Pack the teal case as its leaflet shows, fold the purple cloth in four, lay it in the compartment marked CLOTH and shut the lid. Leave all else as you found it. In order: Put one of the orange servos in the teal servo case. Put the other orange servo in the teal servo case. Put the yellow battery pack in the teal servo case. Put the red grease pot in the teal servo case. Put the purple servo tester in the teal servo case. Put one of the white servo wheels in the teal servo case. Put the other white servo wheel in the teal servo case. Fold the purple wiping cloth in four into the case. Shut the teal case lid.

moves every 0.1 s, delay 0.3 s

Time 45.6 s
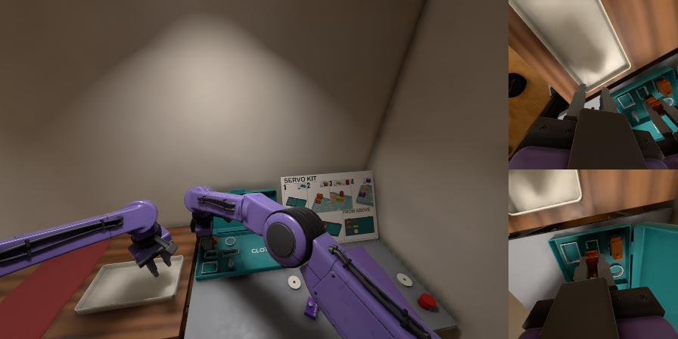C528 R457639357500600500486500599019e518562303 L427631329500600500560500580029e388553259

R500523500
R500523500
R500519500
R500515500
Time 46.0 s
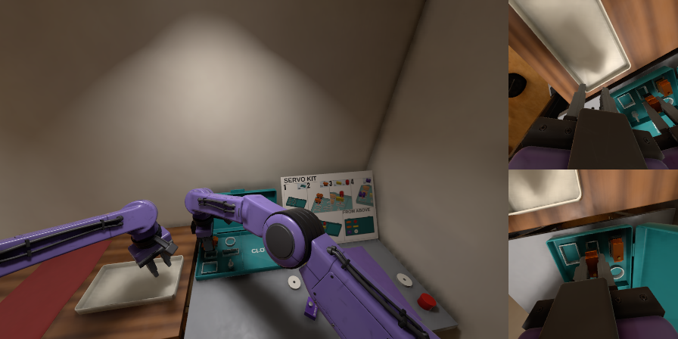C528 R457643357500600500485500599019e517564303 L427631329500600500560500580029e388553259

R500513500
R500513500
R500510500
hold
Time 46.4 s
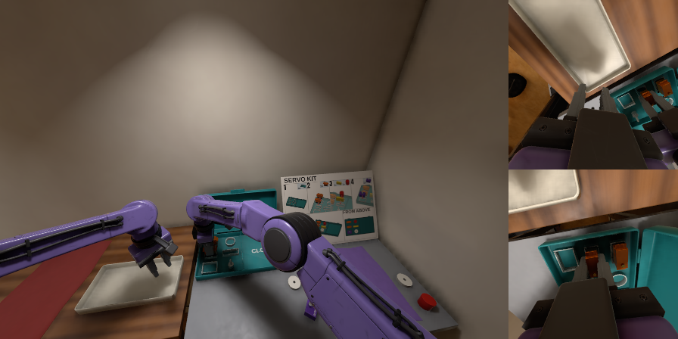C528 R457648357500600500485500599019e517567304 L427631329500600500560500580029e388553259

hold
hold
hold
R500503500500500500511
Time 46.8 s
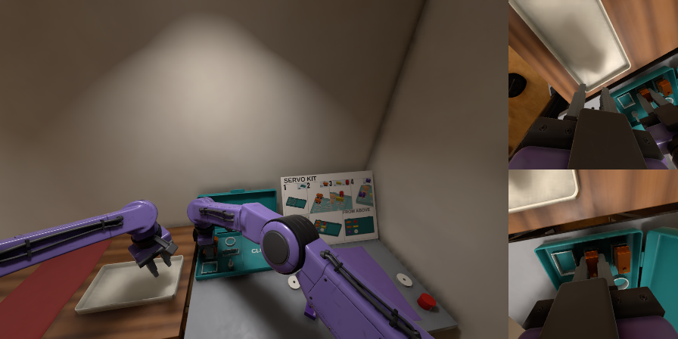C528 R457650357500600501485499599019e516568304 L427631329500600500560500580029e388553259

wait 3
R500502500
hold
R501490499
R502476499e507485502
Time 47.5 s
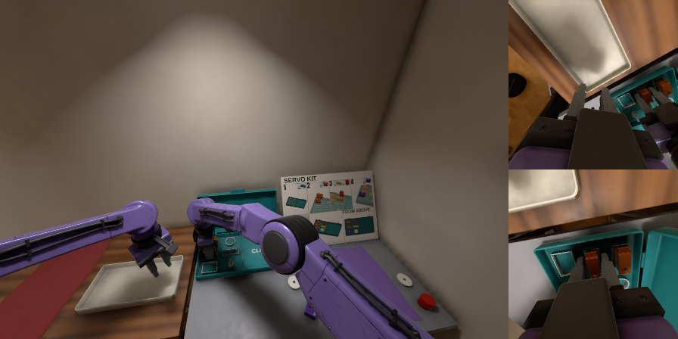C528 R457651357500600501485500599030e517569304 L427631329500600500560500580029e388553259

R511463499500502500500
R528458499500505500500
R548465497500510500500
R565477495499514500500
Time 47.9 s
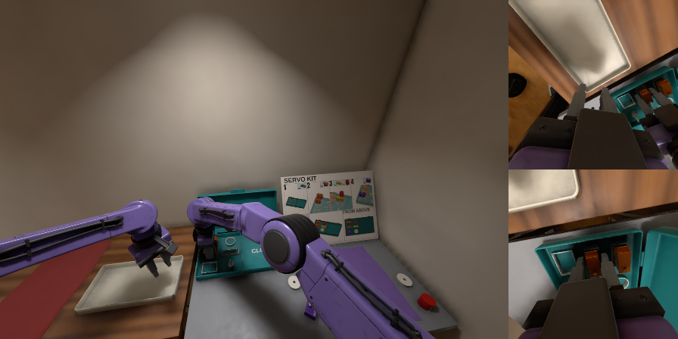C528 R457648356500600501485499599030e518565304 L427631329500600500560500580029e388553259

R576489494499518500500
R581496494499521500500
R583499494499524500500
R583500493499526500500
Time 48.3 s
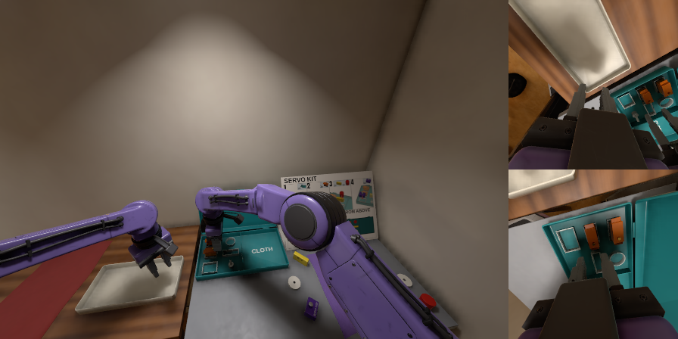C528 R471638356500600501495499600030e531548304 L427631329500600500560500580029e388553259

R583500493499526500500
R583501493499526500500
R583501493499525500500
R583501494499525499500
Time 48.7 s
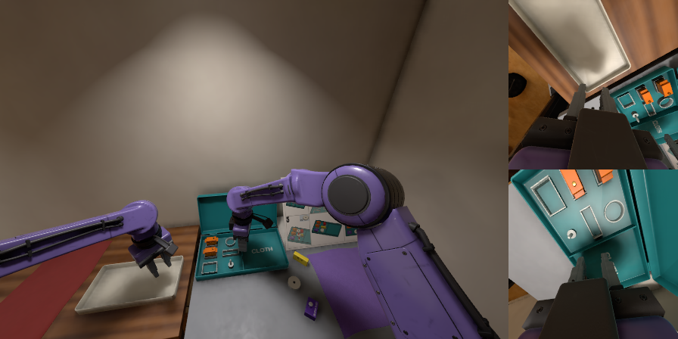C528 R496637354499600501520499598030e547536301 L427631329500600500560500580029e388553259

R581501495499522499500
R578501497499519499500
R566508499500515499500
R550519500500511500500
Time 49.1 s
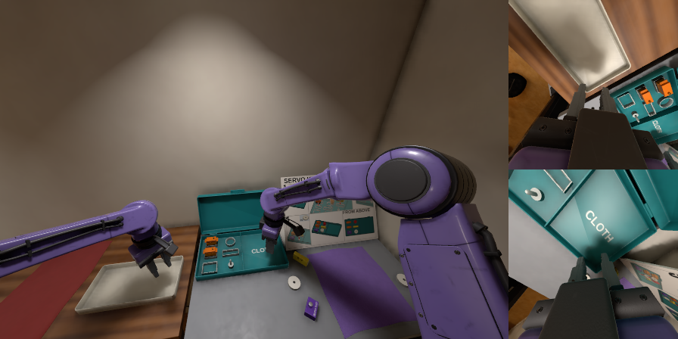C528 R522637352499600501546500589030e560529296 L427631329500600500560500580029e387553259

R531523501
R516520500
R506511501500501499500
R502505500
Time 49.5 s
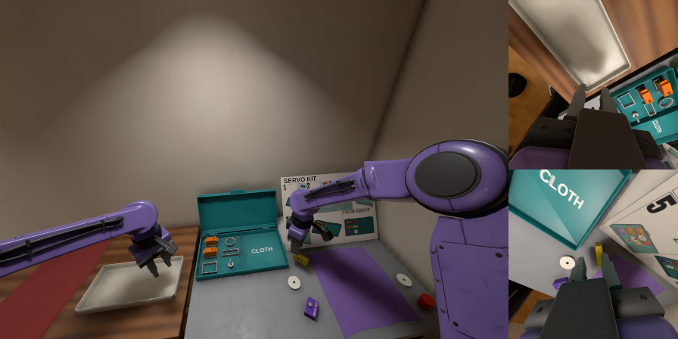C528 R541640352499600501559500580030e568529295 L427631329500600500560500580029e387553259

hold
hold
hold
R501509500
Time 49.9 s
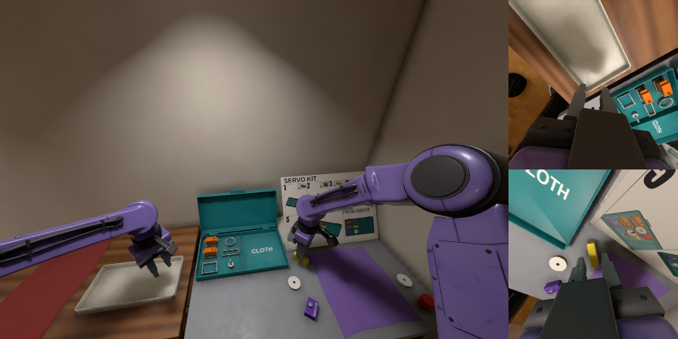C528 R544644352500600500561500579030e568530296 L427631329500600500560500580029e388553259

R500517499
R501524499500501500500
R500524499
R500517500
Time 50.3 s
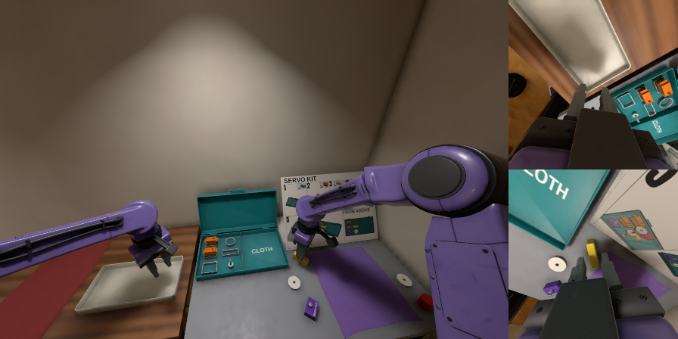C528 R544646352500600500561500579030e567531297 L427631329500600500560500580029e388553259

hold
R500503500500500500500
hold
hold
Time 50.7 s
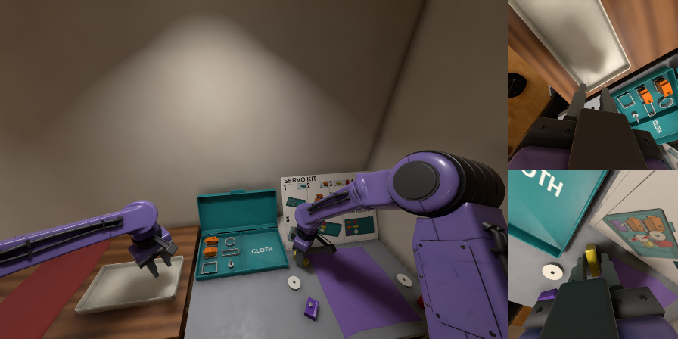C528 R544652352500600500561500579030e566534300 L427631329500600500560500580029e388553259

hold
R500500500500500500470
hold
hold
hold
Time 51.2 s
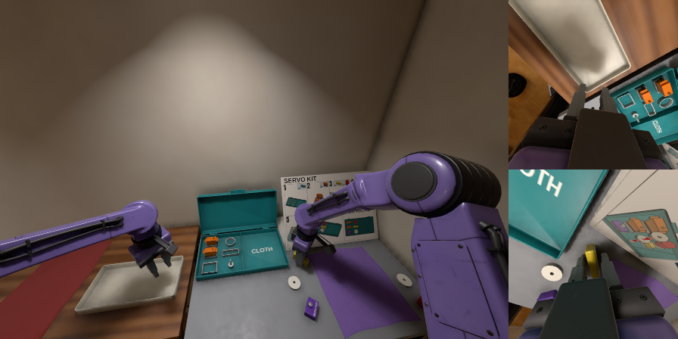C528 R544653352500600500561500579024e566534301 L427631329500600500560500580029e387553259

R500491500e506497496
R500476500
R497458500500498500500
R490444499500495500500
R474447499500490500500
